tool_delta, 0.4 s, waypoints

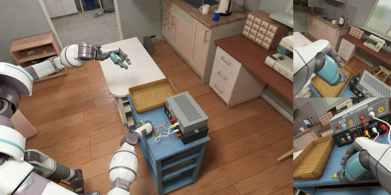R -99 1066 803, -16 56 81, 98 1 19, 9, tips 22 37 153, 24 79 155, 9 54 93. L -171 674 961, 69 68 -24, -33 0 -95, 9, tips 21 -38 153, 23 -79 155, 9 -55 93. Base. Camera 1113, -5 71 70, 100 7 0

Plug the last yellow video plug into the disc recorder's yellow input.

R491502507515497493499t500500500i500500500m500501500 L500500500500500500501t500500500i500500500m500500500 B500500500
